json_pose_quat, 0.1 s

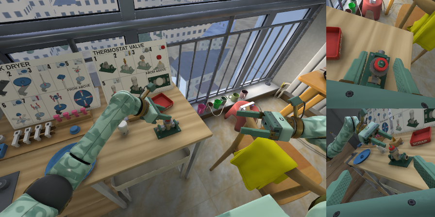R 350 -374 205, 56 81 -17, 74 -58 -34, 110. L 524 -149 132, 14 -75 -65, -98 -18 0, 47. Camera 149 -24 595, 64 -20 -74, -29 -96 0
{"right": {"position": [0.350, -0.374, 0.205], "rotation": [0.397, -0.727, -0.232, -0.510], "gripper": 0.110}, "left": {"position": [0.524, -0.149, 0.132], "rotation": [0.269, 0.696, -0.582, 0.323], "gripper": 0.047}}

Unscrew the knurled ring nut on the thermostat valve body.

{"left": {"position": [0.521, -0.159, 0.110], "rotation": [0.276, 0.685, -0.592, 0.322]}}
